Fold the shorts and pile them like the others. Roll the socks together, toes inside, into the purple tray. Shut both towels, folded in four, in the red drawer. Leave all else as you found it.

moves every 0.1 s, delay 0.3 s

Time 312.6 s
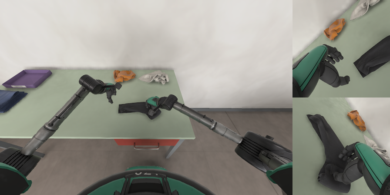C549 R507639347495600507440491580044t515517624i521576625m504577625r487577622l472579609e588585269 L447612350500600500500500400052t515487624i521420625m504419625r487419621l472417610e401586257 E500546

R492491511503500503500
R493488510502500502500
R496485504
R501481499501500500500
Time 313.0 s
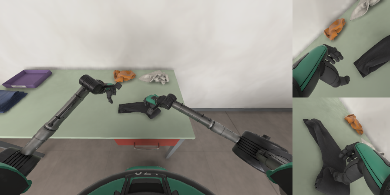C549 R504637351491599512441485579047t515516624i521578625m504577625r487578622l472580609e586586269 L447612350500600500500500400052t515487624i521420625m504419625r487419621l472417610e401586257 E500546

R505481495
R506483492
R507490490501500501500
R507496490
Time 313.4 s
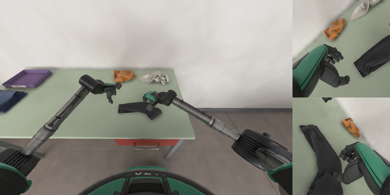C549 R503632353490599514441483579047t515516624i521578625m504577625r487578622l472580609e586585271 L447612350500600500500500400052t515487624i521420625m504419625r487419621l472417610e401586257 E500546

R508500489502500502500
R509500488503500502500e515497488
R510500486503500502500
R511500485502500502500
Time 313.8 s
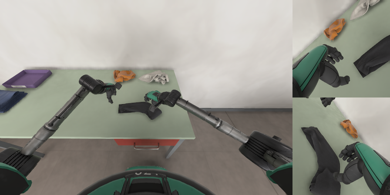C549 R506627349489598515441481579047t515516624i521578625m504577625r487578622l472580609e591584268 L447612350500600500500500400052t515487624i521420625m504419625r487419621l472417610e401586257 E500546

R512501484502500502500
R512500484503500502500
R512501484503500502500
R511501485502500502500
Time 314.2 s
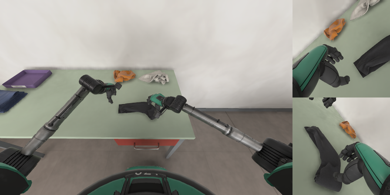C549 R510627343486597519442476578047t515516624i521578625m504577625r487578622l472580609e597583262 L447612350500600500500500400052t515487624i521420625m504419625r487419621l472417610e401586257 E500546

R509501488501500502500
R506500491
R503500495
R501500498500500500500
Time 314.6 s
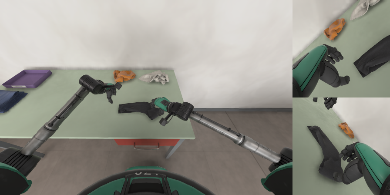C549 R515627337483596523443471577047t515516624i521578625m504577625r487578622l472580609e603582255 L447612350500600500500500400052t515487624i521420625m504419625r487419621l472417610e401586257 E500546

R500500500
hold
R500501500t500502500i500498500m500498500r500498500l500498500
R500506500501500501500t500505500m500499500
R501512500503500502500t501514498i500493499m500496499
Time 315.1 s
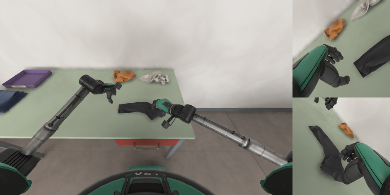C549 R516627335482596524443470577047t515516624i521578625m504577625r487578622l472580609e605581252 L447612350500600500500500400052t515487624i521420625m504419625r487419621l472417610e401586257 E500546

R501515500504500503500t500502500i500499500m500499500r500499500
R501515499504500503500t500496500
R501515499503500502500t499493501i500502501
R501514499503500502500
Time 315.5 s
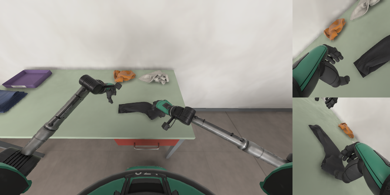C549 R516631335480595526443468576034t516525623i521573625m504575625r487576622l472578609e605582251 L447612350500600500500500400052t515487624i521420625m504419625r487419621l472417610e401586257 E500546

R500509500
hold
hold
hold
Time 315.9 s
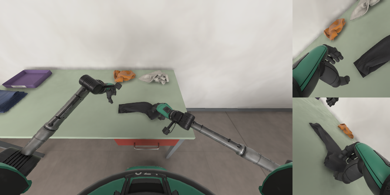C549 R517637335477593530444462574042t515518624i521575626m504575625r487576622l472578609e603584247 L447612350500600500500500400052t515487624i521420625m504419625r487419621l472417610e401586257 E500546

R500503501
R499506501
R499507502499500499500
R499507502
R499507502499500499500
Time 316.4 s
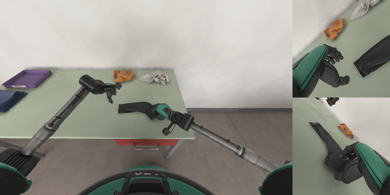C549 R517638335477593530445462574042t515518624i521575626m504575625r487576622l472578609e603585247 L447612350500600500500500400052t515487624i521420625m504419625r487419621l472417610e401586257 E500546

R498507501
R499504501
R500503500
hold
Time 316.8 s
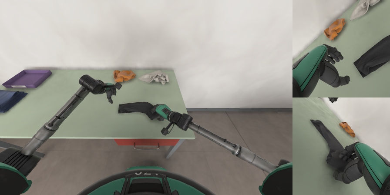C549 R516641336478593529444464575042t515518624i521575626m504575625r487576622l472578609e601586248 L447612350500600500500500400052t515487624i521420625m504419625r487419621l472417610e401586257 E500546

Rt501499500
Rt501500500i500499500m500499500r500499500
Rt501504500i500494500m500495500r500495500l500496500
R500503501501500501500r500495500
R499503501502500502500t500504501i500494500m500495500r500495500l500496500
R499502501502501502500t500503501i500494500m500495500r500495500l500495500
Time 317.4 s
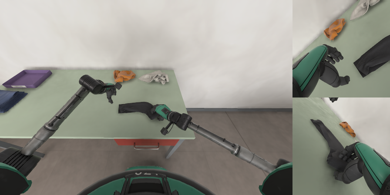C549 R516641336479593529444464575041t515519624i521575626m504575625r487576622l472578609e601586248 L447612350500600500500500400052t515487624i521420625m504419625r487419621l472417610e401586257 E500546

R499502501503501502500t500503500i500494500m500495500r500495500l500495500
R499502502503500502500t500504500i500494500m500495500r500495500l501495500
R499502501503500502500t500504500i500494500m500495500r500495500l501495500
R500501501504500503500t500503500i500494500m500495500r500495500l500495500
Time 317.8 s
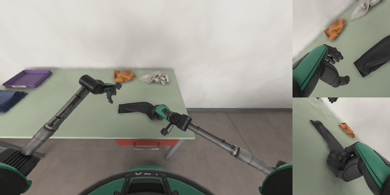C549 R515642337477592531445461574026t515526625i521566626m504567625r487568622l472572609e600587247 L447612350500600500500500400052t515487624i521420625m504419625r487419621l472417610e401586257 E500546

R500501501504500503500t500503500i500493500m500495500r500494500l500495500
R499501501504500503500t500504500i500493500m500495500r500494500l500495500
R499501502505500504500i500493499m500495500r500494500l500494500
R499501501506500504500t500504500i500492499m500494500r500494500l500494500
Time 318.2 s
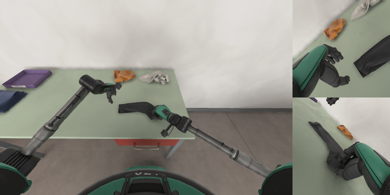C549 R515642337474590535446456572016t515530624i521560626m504562625r487562622l473566609e599589245 L447612350500600500500500400052t515487624i521420625m504419625r487419621l472417610e401586257 E500546

R500501501507500505500t500505500i500493498m500494500r500494500l500494500
R500502501507500505500t500506499i500493498m500494499r500494500l500494500
R500503501509500506500t500501499i499497499m500493499r500494499l500494500
R500503501510501508500t500503499m500495499l500494500
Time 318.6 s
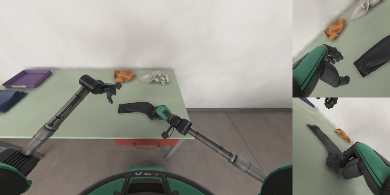C549 R514642338469585542449448568006t515533625i522553626m504555626r487554622l472558609e597591242 L447612350500600500500500400052t515487624i521420625m504419625r487419621l472417610e401586257 E500546

R500503500508501506500t501521493i498488495m501494496
R500503500504500503500t504536484i498479490m501491494
Rt506545475i497473486m501488492
hold
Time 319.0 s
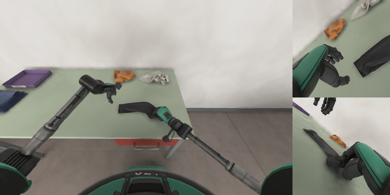C549 R514642339461576552455435561004t515533625i521553626m504551626r487548622l472550610e592595235 L447612350500600500500500400052t515487624i521420625m504419625r487419621l472417610e401586257 E500546

hold
Ri497471486m504486493
Rt506543476
hold
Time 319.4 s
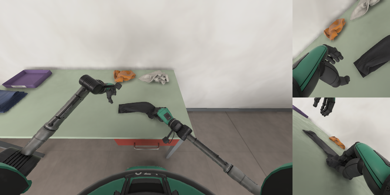C549 R514642339460574553456433559002t515536624i522554627m501552626r487548622l472549610e590597234 L447612350500600500500500400052t515487624i521420625m504419625r487419621l472417610e401586257 E500546

Rt506543475i497470485m501484492
hold
hold
Rt506544475
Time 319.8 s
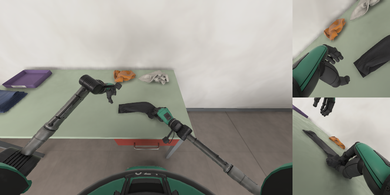C549 R514642339460574554456433559002t516537624i521554627m505553627r487548622l472549610e590597234 L447612350500600500500500400052t515487624i521420625m504419625r487419621l472417610e401586257 E500546

hold
R500500501499500499500
R500498501497500498500
R499496501495500496500
R499495502493500494500t506544474
R498494502491500493500
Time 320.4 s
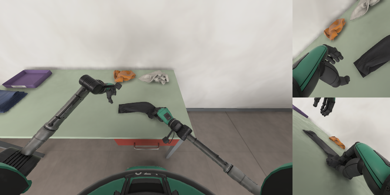C549 R514642339460574553456433560001t516537624i521554627m501552626r487548621l472549610e591597234 L447612350500600500500500400052t515487624i521420625m504419625r487419621l472417610e401586257 E500546

R498493503491500493500
R498492503491500493500
R497492503491500493500
R497493503490500493500
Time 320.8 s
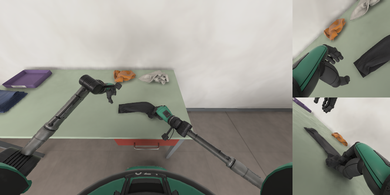C549 R514641339466582546451443566001t516537624i521554627m501552626r487548621l472549610e595593239 L447612350500600500500500400052t515487624i521420625m504419625r487419621l472417610e401586257 E500546

R497493503490500493500
R497492504492498494500
R497492504493495494500
R497491505494492494500
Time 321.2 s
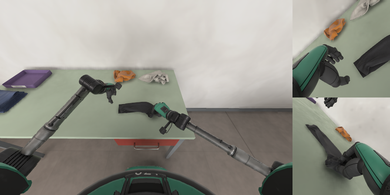C549 R513638340475590534446457573001t516537625i521554627m501552626r487548621l472549610e599588249 L447612350500600500500500400052t515487624i521420625m504419625r487419621l472417610e401586257 E500546

R496490506494491494500e504478530
R496490507494491495500e501479528
R495490508495491495500e498482526
R494491508495491495500
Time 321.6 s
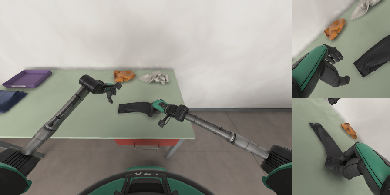C549 R512635341481595523438470573001t516537625i521554627m501551626r487548621l472549610e600582259 L447612350500600500500500400052t515487624i521420625m504419625r487419621l472417610e401586257 E500546

R494492508495491494500
R493492509495491495500
R492494508495491495500
R493496507495491494500
